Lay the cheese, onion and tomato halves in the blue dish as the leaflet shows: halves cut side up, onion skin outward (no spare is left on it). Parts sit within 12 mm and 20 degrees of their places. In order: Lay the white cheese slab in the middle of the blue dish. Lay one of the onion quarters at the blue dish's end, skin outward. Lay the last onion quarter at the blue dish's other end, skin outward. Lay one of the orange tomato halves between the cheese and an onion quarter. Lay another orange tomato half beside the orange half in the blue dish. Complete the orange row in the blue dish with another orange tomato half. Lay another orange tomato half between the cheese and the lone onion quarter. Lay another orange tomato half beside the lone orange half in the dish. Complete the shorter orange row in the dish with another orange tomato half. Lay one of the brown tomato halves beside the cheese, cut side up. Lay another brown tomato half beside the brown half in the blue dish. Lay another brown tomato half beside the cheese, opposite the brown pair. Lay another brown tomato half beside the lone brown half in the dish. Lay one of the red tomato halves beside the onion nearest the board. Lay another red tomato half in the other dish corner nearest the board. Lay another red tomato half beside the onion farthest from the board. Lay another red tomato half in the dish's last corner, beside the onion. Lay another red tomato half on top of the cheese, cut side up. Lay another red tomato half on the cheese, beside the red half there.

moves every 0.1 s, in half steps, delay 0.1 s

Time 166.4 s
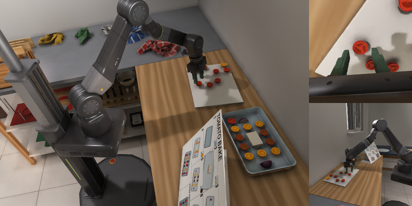C545 R534725506510599491568500573044e464605484

R496528498
R498522498
R498512498
hold
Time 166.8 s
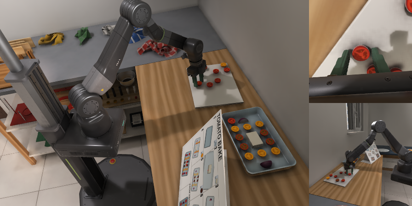C545 R534731506510599491568500573044e467608486

hold
R498498500500500498486
hold
hold
hold
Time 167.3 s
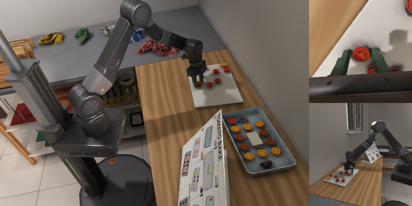C545 R534731506510599490568500573044e467608486

R498498498
hold
R498494498
R498478498
R498460498
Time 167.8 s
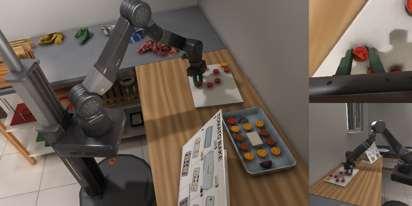C545 R534731506510599491568500573032e467608486

R498452498
R498456500
R498472500
hold
